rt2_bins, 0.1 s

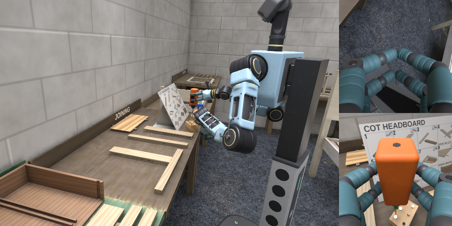R 539 -91 1035, 95 11 -29, 12 -99 1, 34, tips 19 -24 130, 19 26 131, -19 26 131, -19 -24 130. L 294 60 887, 13 -70 -70, -47 -67 57, 0, tips 18 9 127, 19 -5 126, -19 -7 126, -19 7 126. Base. Camera -303 1081 1376, 64 -71 -31, -73 -68 4

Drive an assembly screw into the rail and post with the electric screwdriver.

0 128 128 128 128 128 128 210 128 128 128 128 128 128 128 128 128 128 128 128 140 117 131 119 108 119 212 128 128 128 128 128 128 128 128 128 128 128 128 128 128 128
